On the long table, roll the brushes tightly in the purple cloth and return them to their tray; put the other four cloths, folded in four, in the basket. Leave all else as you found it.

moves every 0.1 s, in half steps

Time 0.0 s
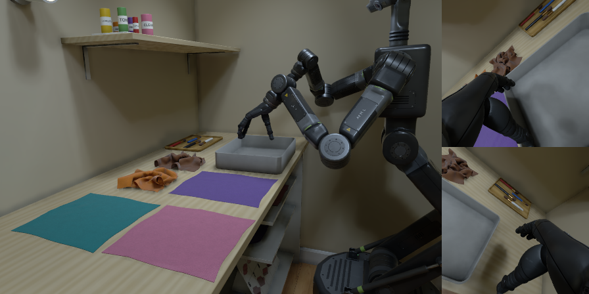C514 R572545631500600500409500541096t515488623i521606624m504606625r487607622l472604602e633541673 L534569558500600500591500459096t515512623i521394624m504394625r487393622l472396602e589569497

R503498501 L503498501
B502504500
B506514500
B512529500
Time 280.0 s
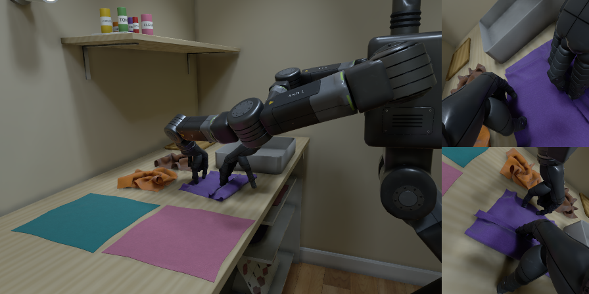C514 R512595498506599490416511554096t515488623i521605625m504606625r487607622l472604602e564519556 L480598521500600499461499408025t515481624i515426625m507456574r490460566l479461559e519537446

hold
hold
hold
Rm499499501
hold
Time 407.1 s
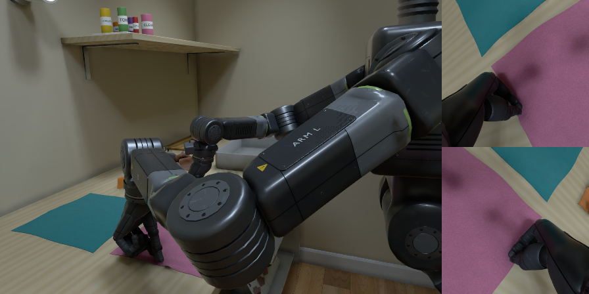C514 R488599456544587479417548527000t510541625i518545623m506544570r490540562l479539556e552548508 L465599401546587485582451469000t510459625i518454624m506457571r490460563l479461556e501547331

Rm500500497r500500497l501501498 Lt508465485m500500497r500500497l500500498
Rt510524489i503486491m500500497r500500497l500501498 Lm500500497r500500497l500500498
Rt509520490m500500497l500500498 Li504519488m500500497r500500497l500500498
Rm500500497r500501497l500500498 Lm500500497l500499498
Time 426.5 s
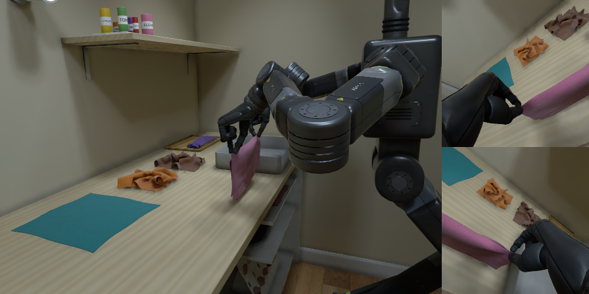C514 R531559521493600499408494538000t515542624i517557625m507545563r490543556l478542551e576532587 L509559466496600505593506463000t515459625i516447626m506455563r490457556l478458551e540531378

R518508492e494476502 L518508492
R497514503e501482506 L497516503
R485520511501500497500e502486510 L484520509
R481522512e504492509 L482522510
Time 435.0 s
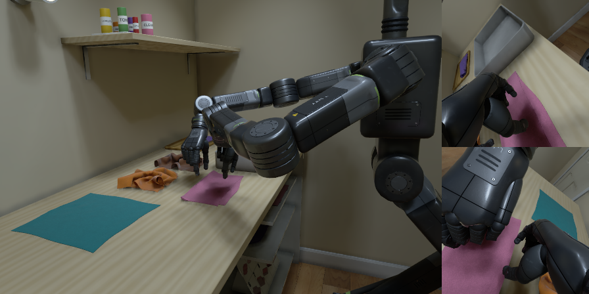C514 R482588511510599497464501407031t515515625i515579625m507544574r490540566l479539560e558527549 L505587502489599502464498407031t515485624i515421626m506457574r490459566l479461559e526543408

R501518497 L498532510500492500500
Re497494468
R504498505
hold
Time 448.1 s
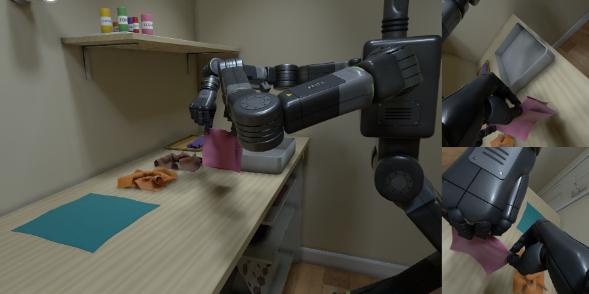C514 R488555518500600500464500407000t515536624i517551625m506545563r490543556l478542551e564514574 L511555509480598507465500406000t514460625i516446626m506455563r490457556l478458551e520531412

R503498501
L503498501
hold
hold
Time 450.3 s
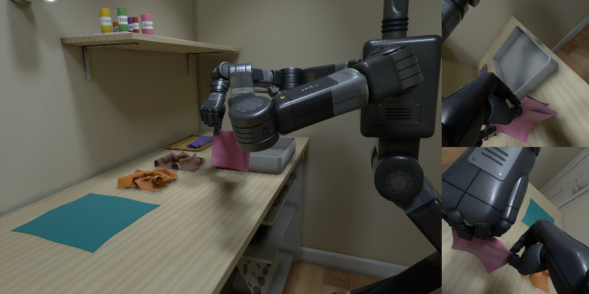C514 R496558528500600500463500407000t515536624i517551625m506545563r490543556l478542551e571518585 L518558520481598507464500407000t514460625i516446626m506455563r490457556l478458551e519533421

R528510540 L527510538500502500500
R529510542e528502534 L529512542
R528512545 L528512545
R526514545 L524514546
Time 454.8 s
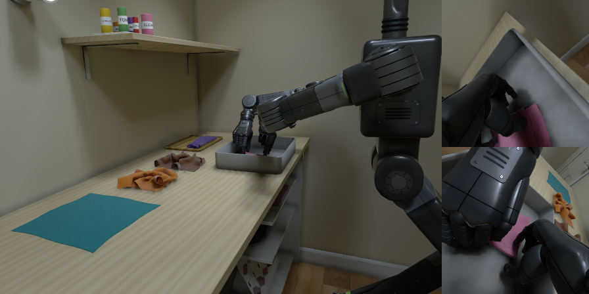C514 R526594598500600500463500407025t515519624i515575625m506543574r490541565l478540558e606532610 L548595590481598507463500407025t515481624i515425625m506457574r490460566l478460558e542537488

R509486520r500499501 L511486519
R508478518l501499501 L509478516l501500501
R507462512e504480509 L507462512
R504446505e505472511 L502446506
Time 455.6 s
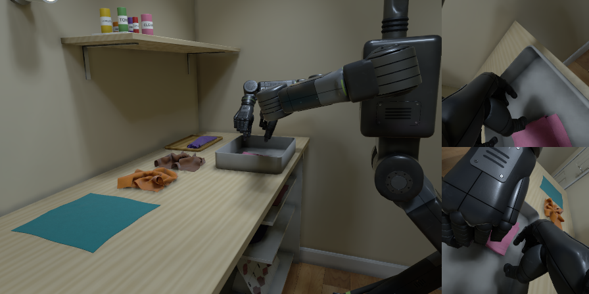C514 R527578602500600501463500407025t515519624i515575625m506543574r490540566l479539560e608525613 L549579594481598508463500407026t515481624i515425625m506456574r490460566l479460560e541529491

hold
hold
hold
hold
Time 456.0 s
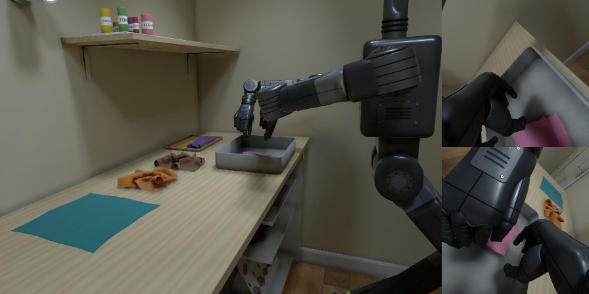C514 R528577602500600500463500407025t515519624i515575625m506543574r490540566l479539560e609525613 L549578594481598507463500407026t515481624i515425625m506456574r490460566l479460560e541529491

R500498496
R499498494 L499498494
R499496494
hold
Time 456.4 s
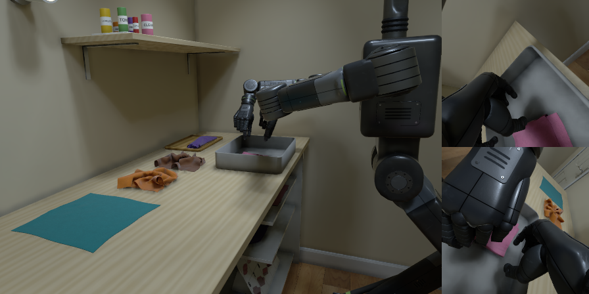C514 R527577602500600500463500407025t515519624i515575625m506543574r490540566l479539560e608525613 L549578593481598507463500407026t515481624i515425625m506456574r490460566l479460560e540529490

R500496496
hold
hold
R490476502500508500500 L488484477500496500500e478482485
R479456507500516500500 L475472457499492498500e456466464
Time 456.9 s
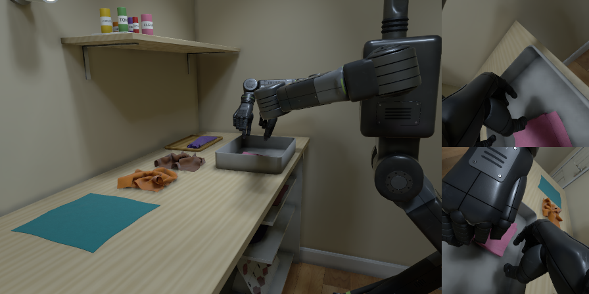C514 R526575602500600500460500409025t515519624i515575625m506543574r490540566l479539560e608524613 L548576591480598507465499406026t515481624i515425625m506456574r490460566l479460560e539528489

R472444506500520500500 L465464443498490496500e449464452
R473450503500520500500 L466464441500490496500e455476452
R476458500500522500500 L466464441500490496500e459482450
R477466497498524501500 L462464442498488496500
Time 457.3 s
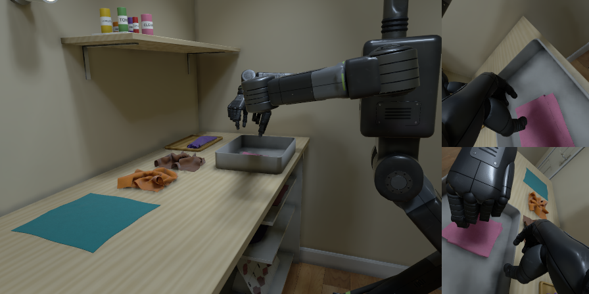C514 R521566603500600500448500415025t515519624i515575625m506543574r490540566l479539560e606520612 L541570581482598506471501404026t515481624i515425625m506456574r490460566l479460560e528522478

R478472494498526501500 L457466440498482494500
R475472493498526501500 L451466438499478494500
R476476489500526500500 L446470436499474494500
R475478487500528500500 L443470438500470496500
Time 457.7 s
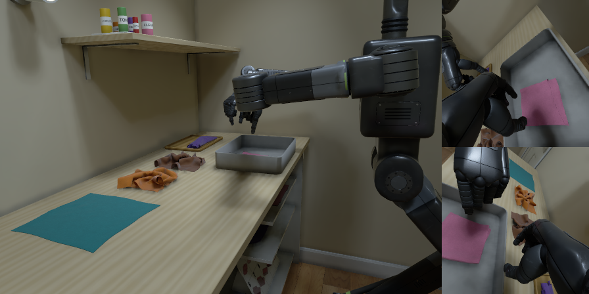C514 R515561602500600499431499427025t515519624i515575625m506543574r490540566l479539560e605519613 L530563567486599503488501401026t515481624i515425625m506456574r490460566l479460560e521520466

R474478485498530501500 L441472439500468496500
R474480485498532501500e498486501 L441474440502466495500
R473482483498532501500 L442478442502464495500
R473482483498534501500 L440478443500462496500
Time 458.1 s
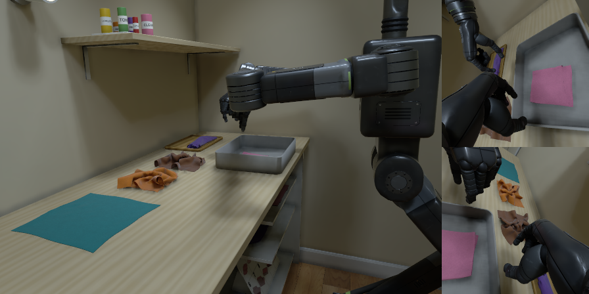C514 R509557599500600497417498444025t515519624i515575625m506543574r490540566l479539560e605516613 L518559556489599501512502401026t515481624i515425625m506456574r490460566l479460560e517518454

R472482480498534501500 L439480444499462494500
R468484477498534501500 L434482444502462495500
R467484473498534501500 L432484444504462494500
R468486472498534501500 L431484447503462497500
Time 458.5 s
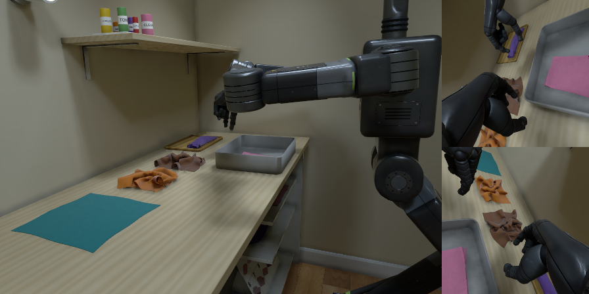C514 R503555595499600496406498466025t515519624i515575625m506543574r490540566l479539560e603515612 L504555545493600500538503408026t515481624i515425625m506456574r490460566l479460560e515517444

R468486470498534501500 L429486448503462497500
R467486469498534501500 L430486450503464497500
R468488466499532503500 L431490451505464496500
R467490464499532503500e472484486 L430490454506466498500
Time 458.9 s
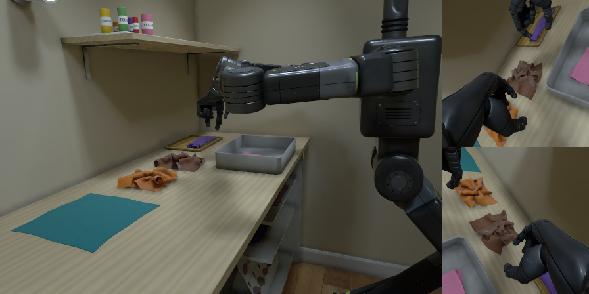C514 R496553589497600495401496488025t515519624i515575625m506543574r490540566l479539560e598512610 L490553535496600502561504421026t515481624i515425625m506456574r490460566l479460560e514516437

R470492465498532501500 L433492457506466498500
R470492465498530501500 L434492459504468498500
R470494467499528503500 L437494460504470498500
R472496466501528502500 L438494463506470498500
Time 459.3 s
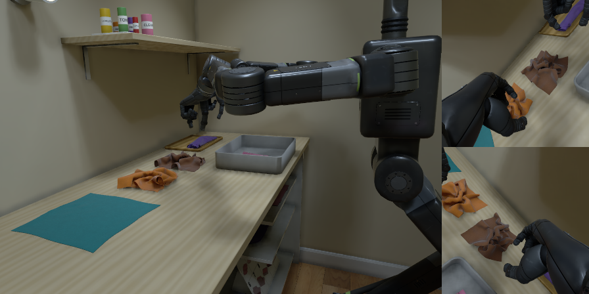C514 R489552582495600495401496509025t515519624i515575625m506543574r490540566l479539560e592510606 L477552527497600504577505436026t515481624i515425625m506456574r490460566l479460560e514516433

R473494468500526500500 L444494466506472498500
R473494468498524501500 L444494467504472498500e500494496
R477494471499524503500 L446496467504474498500e499492498
R477494473499522503500 L450494469504476498500e499492498
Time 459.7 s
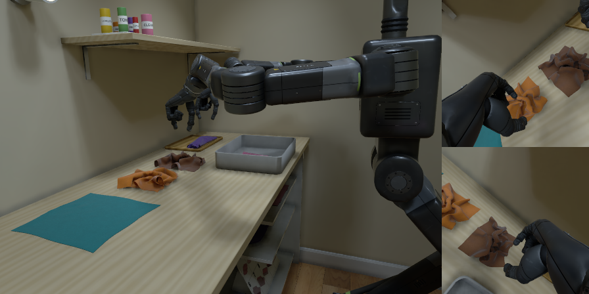C514 R484551576494600495404495526025t515519624i515575625m506543574r490540566l479539560e585509601 L465552521498600507588505452026t515481624i515425625m506456574r490460566l479460560e514516432

R480494474501522502500 L452494471504476500500
R481496476500520500500 L458494473503478501500
R488496483500512500500 L472496481502486499500
L491496493
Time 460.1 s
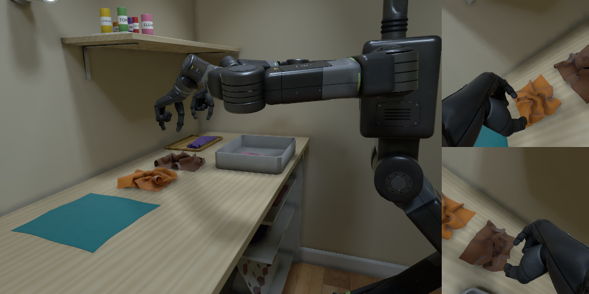C514 R480551572493600496407495537025t515519624i515575625m506543574r490540566l479539560e580508597 L457551516498600508593505464026t515481624i515425625m506456574r490460566l479460560e514515431

hold
hold
hold
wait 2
R503500501 L503498501
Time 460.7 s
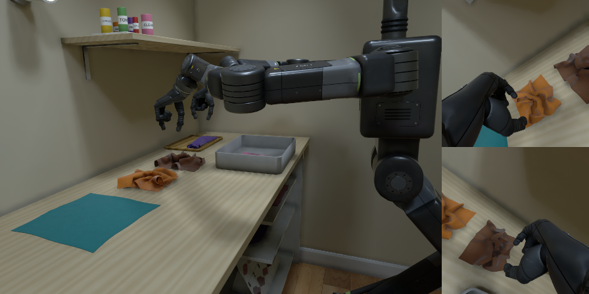C514 R480551572493600496407495537025t515519624i515575625m506543574r490540566l479539560e580508597 L457551517498600508593505464026t515481624i515425625m506456574r490460566l479460560e514515431

hold
R503498501
hold
hold
B500502500
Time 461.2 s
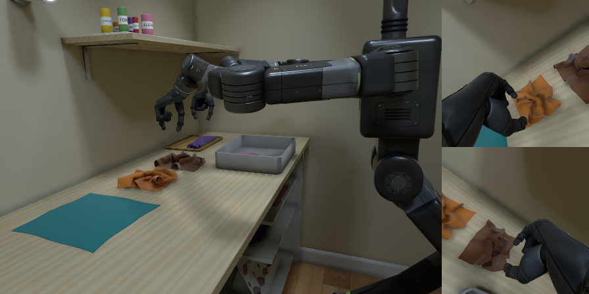C514 R480551573493600496407495537025t515519624i515575625m506543574r490540566l479539560e580508597 L457551517498600508593505464026t515481624i515425625m506456574r490460566l479460560e514515432

B500508500
B501516500
B501525500
L499500492 B501534500
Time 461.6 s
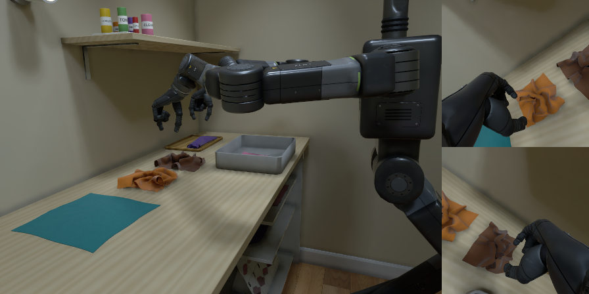C514 R479551569493600495407495537025t515519624i515575625m506543574r490540566l479539560e577508591 L456551514498600508593505463026t515481624i515425625m506456574r490460566l479460560e511515426

B501541500
B502547500
B502553500
B502558499
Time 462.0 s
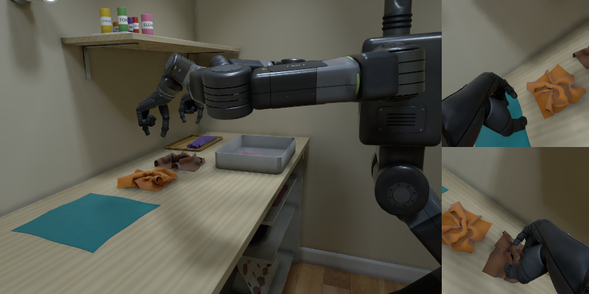C514 R470551549493600496407495537025t515519624i515575625m506543574r490540566l479539560e570508573 L447551493498600508593505464026t515481624i515425625m506456574r490460566l479460560e504515408

B502561499
B502564500
B502566500
B502567500
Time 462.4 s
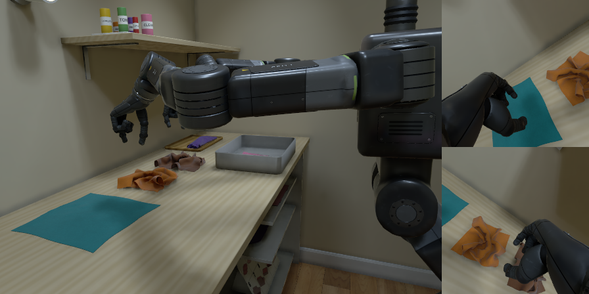C514 R459551524493600496407495537025t515519624i515575625m506543574r490540566l479539560e559508548 L436551469498600508593505463026t515481624i515425625m506456574r490460566l479460560e493515383

B502568500
B502565500
B502563499
B502558499
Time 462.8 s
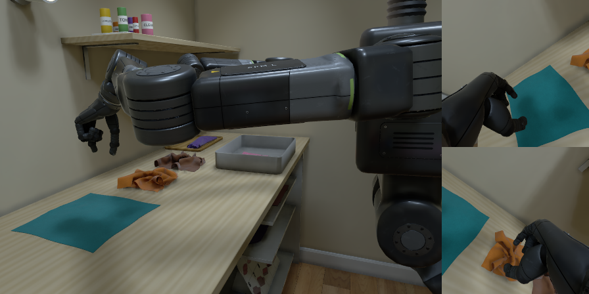C514 R448551498493600496407495537025t515519624i515575625m506543574r490540566l479539560e548508522 L425551442498600508593505463026t515481624i515425625m506456574r490460566l479460560e481515358

B502554500
B502548500
B501542500
B501534500
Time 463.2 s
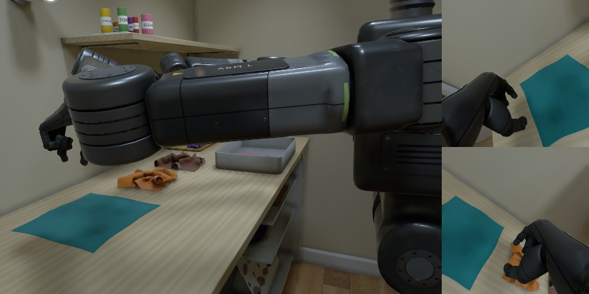C514 R439551479493600496407495537025t515519624i515575625m506543574r490540566l479539560e539508503 L416551423498600508593505463026t515481624i515425625m506456574r490460566l479460560e473515338

B501526500
B501518500
B500510500
hold
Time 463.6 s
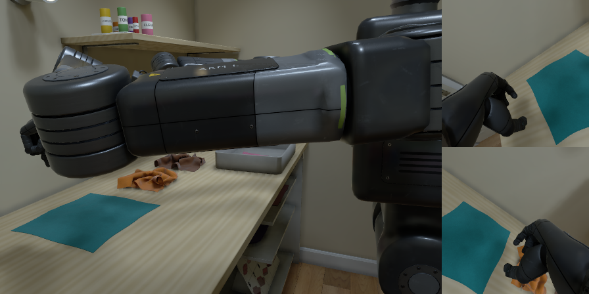C514 R436551471493600496407495537025t515519624i515575625m506543574r490540566l479539560e536508495 L413551415498600508593505463026t515481624i515425625m506456574r490460566l479460560e469515331

hold
hold
hold
hold
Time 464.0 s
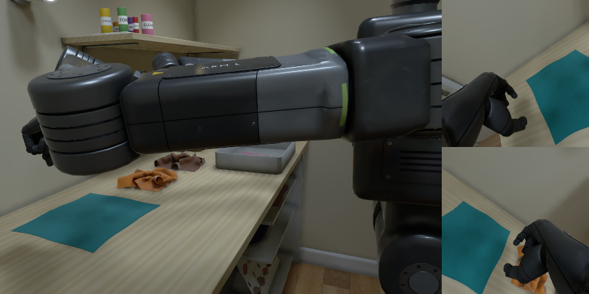C514 R436551472493600496407495537025t515519624i515575625m506543574r490540566l479539560e536508495 L413551416498600508593505463026t515481624i515425625m506456574r490460566l479460560e469515330

hold
hold
hold
hold
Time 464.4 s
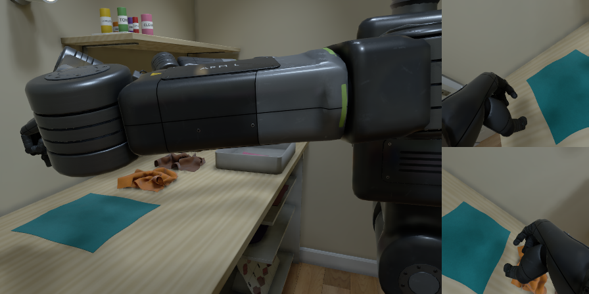C514 R436551471493600496407495537025t515519624i515575625m506543574r490540566l479539560e536508495 L413551416498600508593505463026t515481624i515425625m506456574r490460566l479460560e469515330

R502502499e497516497 L502502499e500514504
R502516499e495550498 L502516499e500546509
R501536497e490584498 L502536499e499578513
R500552500499500498500e489602496 L500552500499500498500e497594514
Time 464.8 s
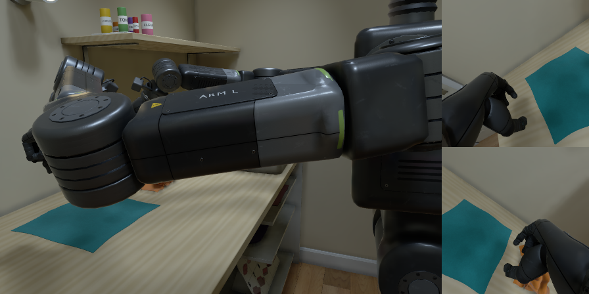C514 R436556471493600496407495537025t515519624i515575625m506543574r490540566l479539560e535517495 L413557416498600508593505463026t515481624i515425625m506456574r490460566l479460560e469523331

R500560500e489606496 L500558500e497598514
R502554499e489598496 L503554501e497592512
R504546498e490586498 L502548499e496584511
R504542498e488580498 L502542499e494576511
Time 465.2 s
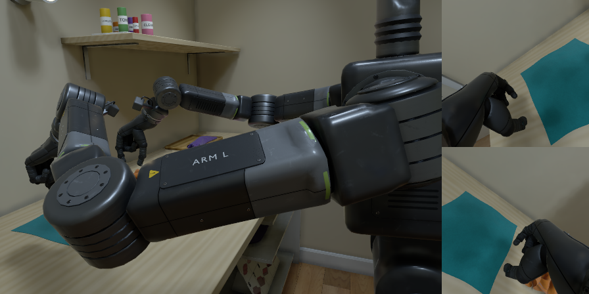C514 R436568471494600495407496537025t515519624i515575625m506543574r490540566l479539560e534537495 L413568416499600508593504463026t515481624i515425625m506456574r490460566l479460560e469542333

R502542499e488578497 L504540498e494574511
R501538497e487576495 L503536501e495572513
R502532499e486576493 L502534499e496574515
R504522498e483574492 L504524498e493570518
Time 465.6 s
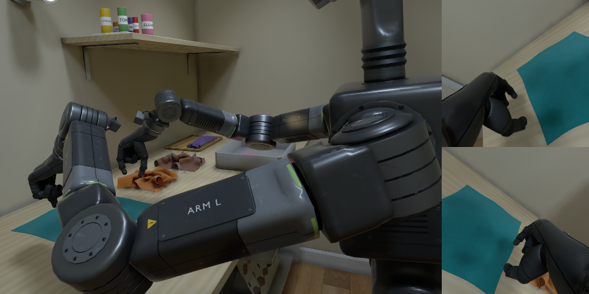C514 R436576471493600495407496537025t515519624i515575625m506543574r490540566l479539560e531553494 L413576416499600508593504463026t515481624i515425625m506456574r490460566l479460560e468557336

R504506498501500502500e484558489 L504506498501500502500e495554519
Re489530490 Le499526513
hold
hold
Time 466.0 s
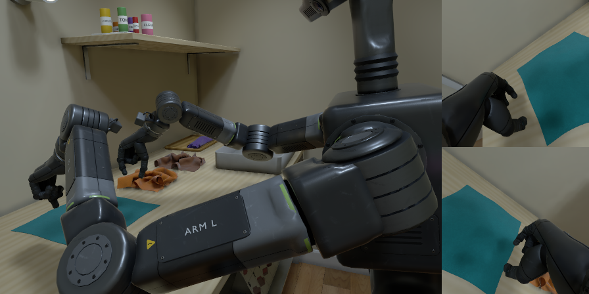C514 R436576471493600496407495537025t515519624i515575625m506543574r490540566l479539560e529561493 L413576416498600509593505463026t515481624i515425625m506456574r490460566l479460560e467564338

hold
hold
R489512509499500498500t500497500i500503500 L489512509499500498500t500503500i500498500
R476524521 L477524518
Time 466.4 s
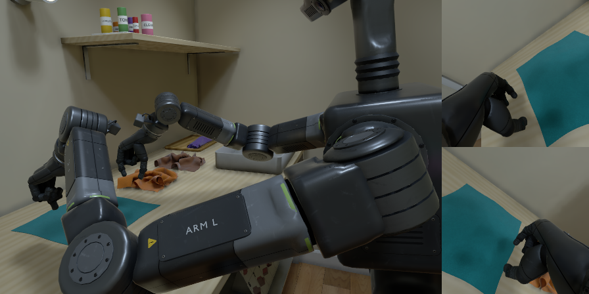C514 R435577472493600495407495537026t515519624i515575625m506543574r490540566l479539560e529561493 L412577416498600508593505463026t515481624i515425625m506456574r490460566l479460560e467564339

R467536530498502496500 L466536528498502496500i500498500
R462540532498502496500 L462540532498502496500
R460542533498502496500 L460540533498502496500
R462540532498500496500 L461540530498500496500
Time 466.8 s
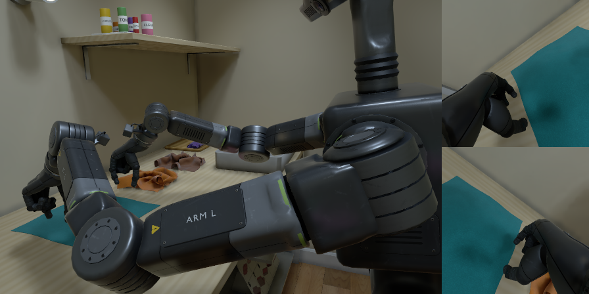C514 R427585478496600494407499538029t515516624i515577625m506543574r490540566l479539560e526561489 L405585423502600507593501462029t515484624i515423625m506456575r490460566l479460560e468563347

R467538530498500496500 L465536526498500496500
R472534525 L471534523
R484534513500502500500 L482532514
R495534504 L495536504
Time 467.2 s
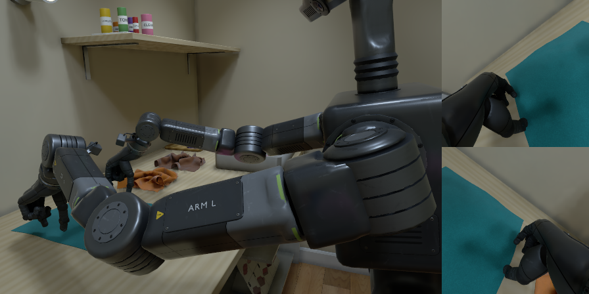C514 R421594483498600493408501538029t515516624i515577625m506543574r490540566l479539560e522560485 L398594427504600506593499462029t515484624i515423625m506456575r490460566l479460560e469561355

R502532499 L501532497
R502526499 L504526498500500500500
R502518499 L502518499
R502514499 L502514499
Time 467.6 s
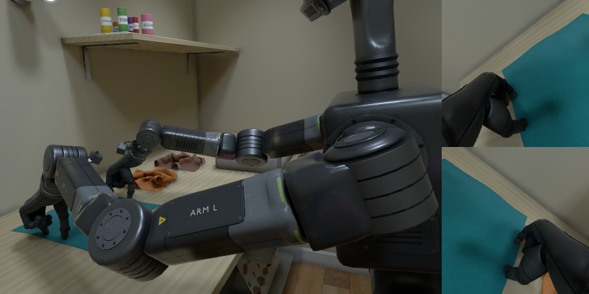C514 R421598483498600493408500538029t515516624i515577625m506543574r490540566l479539560e523562484 L398598427503600506593500462029t515484624i515423625m506456575r490460566l479460560e469563355

R504510498 L504512498
hold
Rt500500501
hold
Lt500500501
Rt500505500i500496500 Lt500495500i500504500
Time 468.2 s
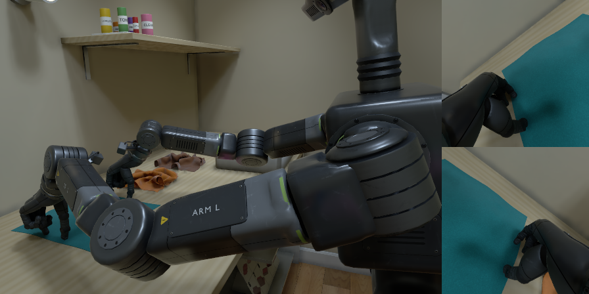C514 R421598483498600493408500538029t515517624i515578625m506543574r490540566l479539560e523562484 L398598427503600507593500462029t515484624i515423625m506456575r490460566l479460560e470563355

hold
Ri500496500 Li500505500
R502510499t501505500i500496500 Lt500495500
Ri500496500
